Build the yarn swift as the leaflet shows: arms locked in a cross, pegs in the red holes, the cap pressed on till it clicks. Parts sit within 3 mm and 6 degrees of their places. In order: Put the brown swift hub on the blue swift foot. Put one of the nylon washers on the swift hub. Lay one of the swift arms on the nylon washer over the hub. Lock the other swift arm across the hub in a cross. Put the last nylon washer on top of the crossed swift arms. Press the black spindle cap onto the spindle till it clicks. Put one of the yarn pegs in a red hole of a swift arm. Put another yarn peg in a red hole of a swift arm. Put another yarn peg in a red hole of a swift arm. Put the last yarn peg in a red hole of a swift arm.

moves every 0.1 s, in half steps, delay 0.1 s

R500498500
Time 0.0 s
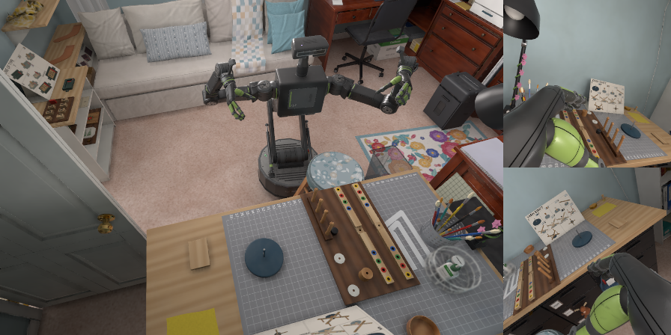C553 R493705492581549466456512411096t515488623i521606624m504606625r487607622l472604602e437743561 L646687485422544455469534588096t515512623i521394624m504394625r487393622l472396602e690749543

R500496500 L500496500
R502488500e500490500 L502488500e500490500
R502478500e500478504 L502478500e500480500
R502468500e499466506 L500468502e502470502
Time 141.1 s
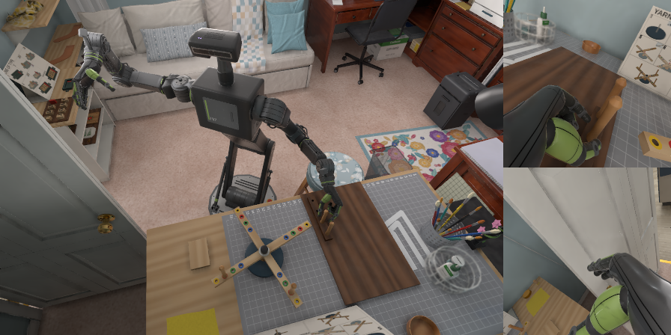C553 R360647442555549432419512443096t515488623i521606624m504606625r487607622l472604602e344686530 L574762377452557433419500559016t515475624i515432625m506457574r490460566l479461559e554755494

L496502496
hold
Lt500495500i500503500
hold
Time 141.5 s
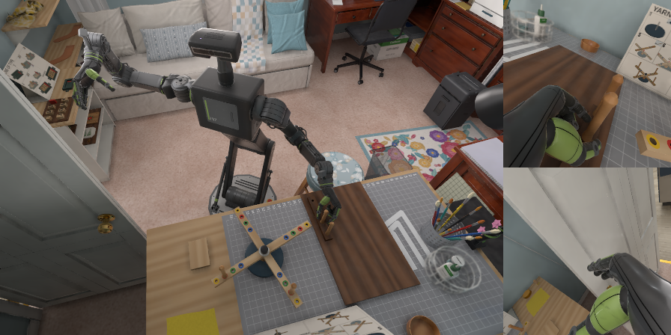C553 R360647442555549432419512443096t515488623i521606624m504606625r487607622l472604602e344686530 L573763376452557433419500559016t515475624i515432625m506457574r490460566l479461559e553756493

Li500504500
Lt500496500i500504500
Lt500496500
Li500504500
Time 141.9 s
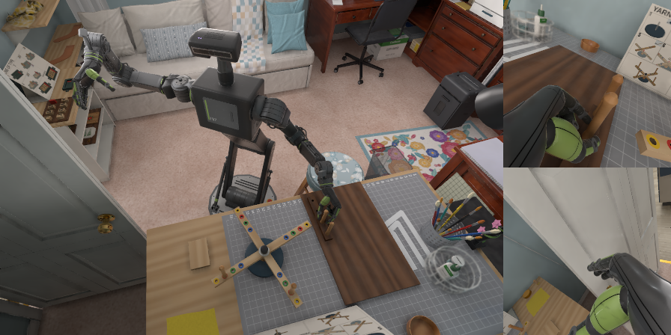C553 R360647442555549432419512443096t515488623i521606624m504606625r487607622l472604602e344686530 L573763376452557433419500559009t515470624i516435625m506457574r490460566l479461559e553756493

Lt500496500i500504500
Lt499496500i500504500
Lt499496500i500504500
Lt500497499i500503499
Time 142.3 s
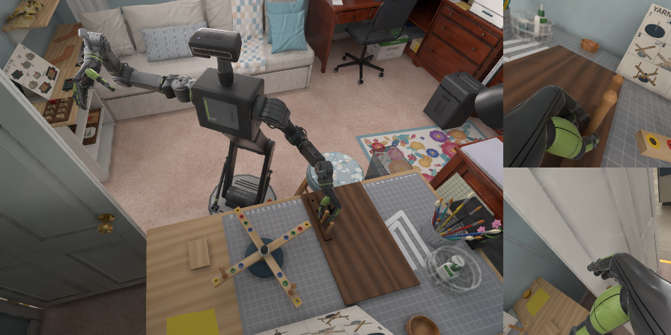C553 R360647442555549432419512443096t515488623i521606624m504606625r487607622l472604602e344686530 L573763376452557433419500559003t515466625i516439626m506457574r490460566l479461559e553756493

Lt501492497i501508497m500500498r500500498l500500498
Lt501486495i502513495m500500497r500500497
Ll501500497
Lt501486495i502513495m500500497r500500497
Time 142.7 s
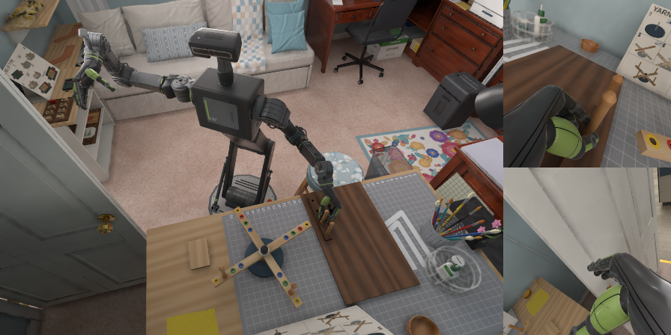C553 R360647442555549432419512443096t515488623i521606624m504606625r487607622l472604602e344686530 L573763376452557433419500559001t515465624i516441625m506456572r490460564l478461557e553756493

Lm500500497r500500497l501499498
Li502513496m500500497l500500498
Lm500500497r500500497l500500498
L502498498
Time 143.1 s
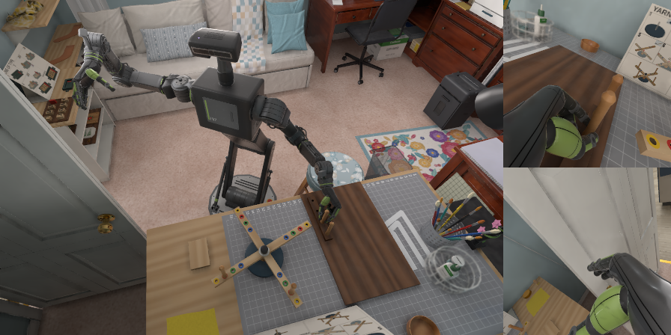C553 R360647442555549432419512443096t515488623i521606624m504606625r487607622l472604602e344686530 L573763376452557433419500559001t515464624i516441625m506456569r490460561l479460555e553756493

L502484498t502487496m500500497r500499497l500499498
L500468498
L498458498m500500497r500499498l500499498
L496456496500502498500
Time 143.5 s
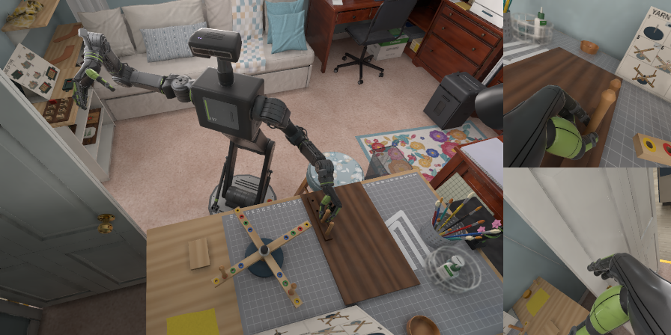C553 R360647442555549432419512443096t515488623i521606624m504606625r487607622l472604602e344686530 L573760376452557433419500559001t515464624i516441625m506456566r490459558l478459553e554755493

L483448490500510498500m500499498r500499499l500499499
L470446483500518498500
L449456473500526498500
L431472467500530498500m500500499r500498499
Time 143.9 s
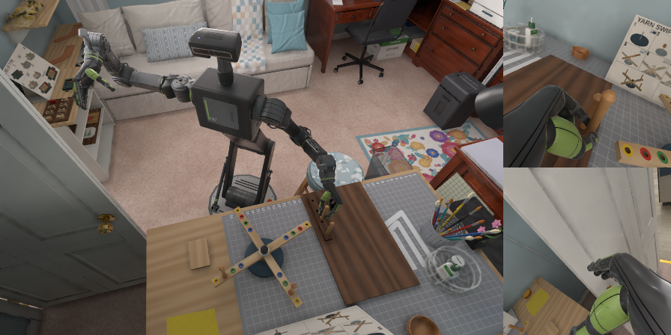C553 R360647442555549432419512443096t515488623i521606624m504606625r487607622l472604602e344686530 L569750374448558437423501564002t515464624i516441625m506455564r490459557l478458551e560753489

L423484464500530498500
L427492466500528498500
L443496472500522500500
L462498482500514500500
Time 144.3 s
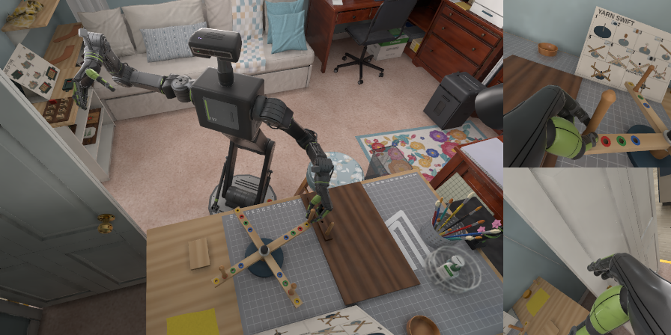C553 R360647442555549432419512443096t515488623i521606624m504606625r487607622l472604602e344686530 L553746368437559450439502579002t515464624i516441625m506455563r490457556l478458551e567752481

L481498492
L494498497
hold
hold
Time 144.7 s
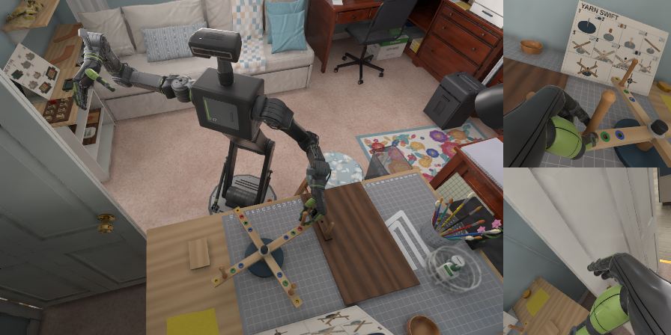C553 R360647442555549432419512443096t515488623i521606624m504606625r487607622l472604602e344686530 L548745366434559454444502583002t515464624i516441625m506455563r490457556l478458551e568752478

L495498491494500501500
L489498487490500503500
L489504487492500501500
L493508491494500501500
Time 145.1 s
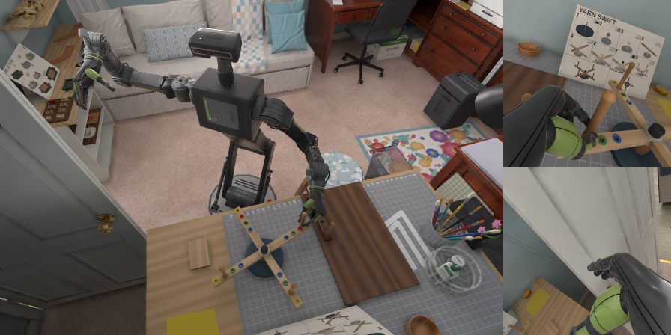C553 R360647442555549432419512443096t515488623i521606624m504606625r487607622l472604602e344686530 L546745364433556451444506583002t515464624i516441625m506455563r490457556l478458551e566753477

L497508494
L499510494
L500512496
L502510500
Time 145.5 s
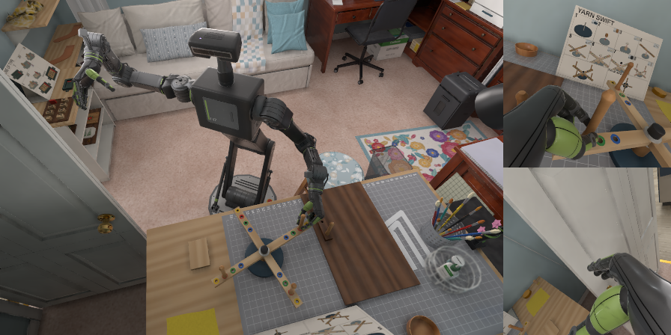C553 R360647442555549432419512443096t515488623i521606624m504606625r487607622l472604602e344686530 L545747362433555450444507582002t515464624i516441625m506455563r490457556l478458551e564754477

L502506500
L500502500
hold
hold
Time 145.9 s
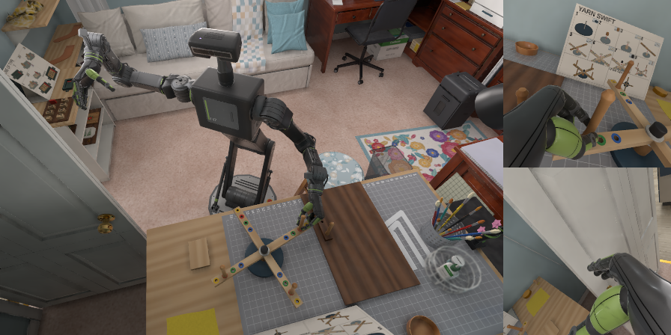C553 R360647442555549432419512443096t515488623i521606624m504606625r487607622l472604602e344686530 L546748363433555450444507582002t515464624i516441625m506455563r490457556l478458551e564755478

hold
L500494498
L500488498
L502486500
L502486500
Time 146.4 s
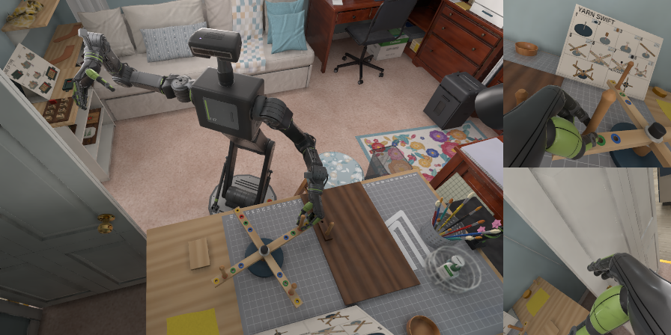C553 R360647442555549432419512443096t515488623i521606624m504606625r487607622l472604602e344686530 L545747362433555450444507582002t515464624i516441625m506455563r490457556l478458551e564754477

hold
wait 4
L500500500
hold
hold
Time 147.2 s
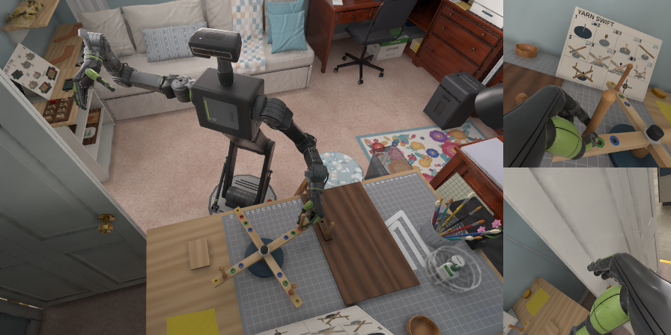C553 R360647442555549432419512443096t515488623i521606624m504606625r487607622l472604602e344686530 L545746363433555450444507582002t515464624i516441625m506455563r490457556l478458551e565754477

L502502502502500498500
L504506504
L502506500
L500506498
L500508498
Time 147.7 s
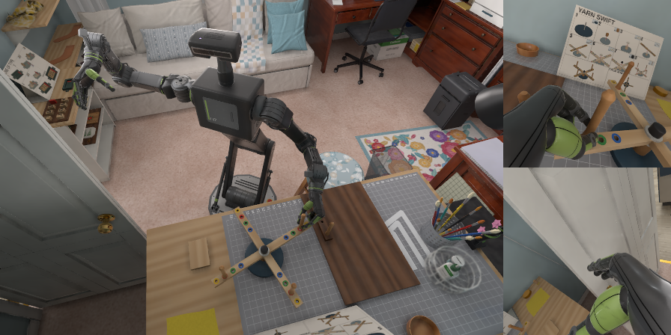C553 R360647442555549432419512443096t515488623i521606624m504606625r487607622l472604602e344686530 L546747363434556450444506582002t515464624i516441625m506455563r490457556l478458551e565754477

L500510498
L500506500
hold
hold
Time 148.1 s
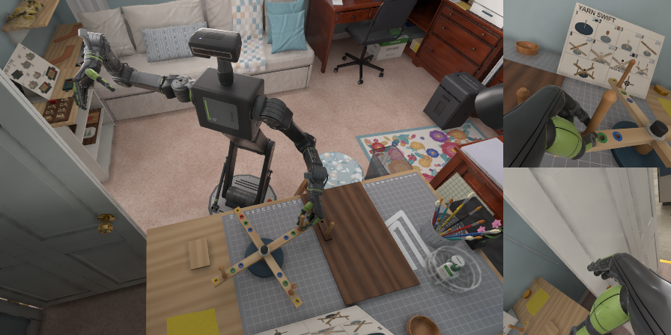C553 R360647442555549432419512443096t515488623i521606624m504606625r487607622l472604602e344686530 L546748363434556450444506582002t515464624i516441625m506455563r490457556l478458551e564754478

hold
hold
L502508500
L502514500500500502500t502491497i502511496
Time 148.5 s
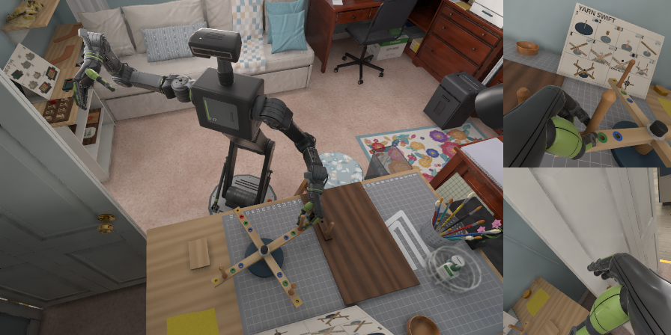C553 R360647442555549432419512443096t515488623i521606624m504606625r487607622l472604602e344686530 L546749363434556450444506582002t515464624i516441625m506455563r490457556l478458551e564754478

L500512500t501497499i501504499
Lt500501500i500499500
Lt499503500i499496500
Lt500504500i499495500
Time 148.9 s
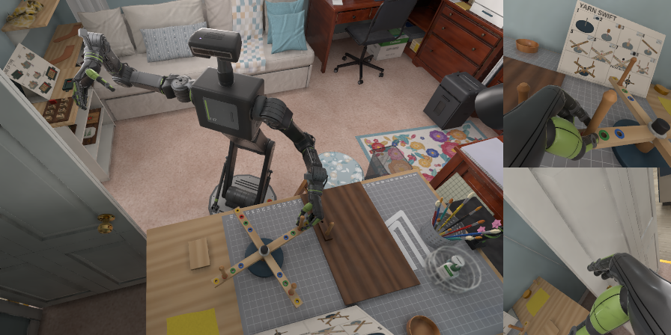C553 R360647442555549432419512443096t515488623i521606624m504606625r487607622l472604602e344686530 L546751363433555450444506582004t515466624i516439626m506455563r490457556l478458551e563755479

Lt500509500i499492500m500501505r500502504l501502502
Lt500507500i500494500m500501504r500501503l500501503
Li500497500m500501508r500502507l501502506
Lr500500504
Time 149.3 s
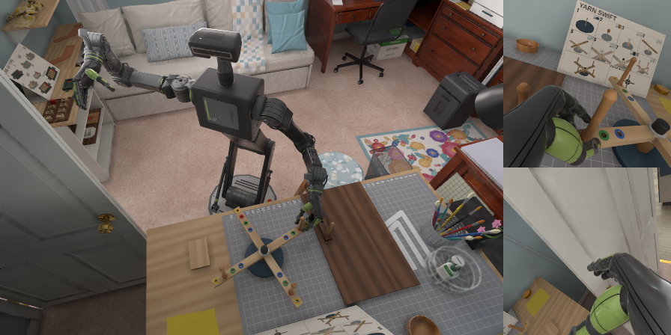C553 R360647442555549432419512443096t515488623i521606624m504606625r487607622l472604602e344686530 L546751363433555450444506582015t515474624i515432625m506456567r490458559l478460553e563755479

Lm500499504r500500504l500500502
L504496500m500500502r500500502l500500502
L515488510m500500502r500500502
L530478521m500500502l501501502
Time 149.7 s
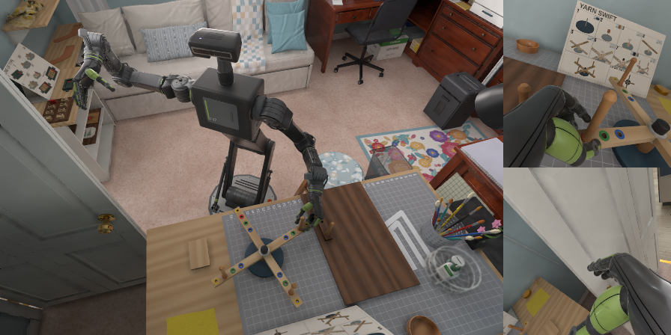C553 R360647442555549432419512443096t515488623i521606624m504606625r487607622l472604602e344686530 L546750363433555450444506582016t515475624i515431626m506457572r490459564l478461558e563755479

L541478532500498500500m500500502r500501501
L548486539500494500500r500501501l500500501
L559506552502486500500
L568520559504480502500
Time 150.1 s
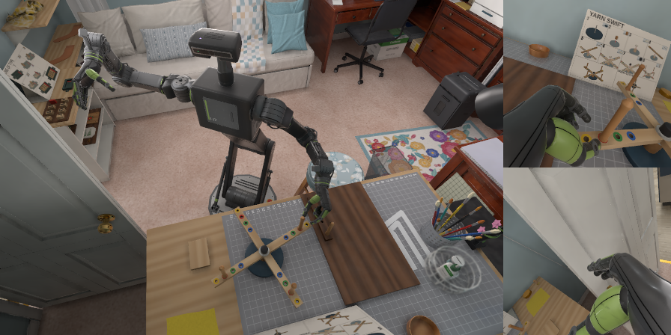C553 R360647442555549432419512443096t515488623i521606624m504606625r487607622l472604602e344686530 L557747372436556447439505579016t515475624i515431626m506457574r490460565l479461559e565750489

L577528550504474502500
L585530531506472501500
L585530499506472501500
L577524472504476502500
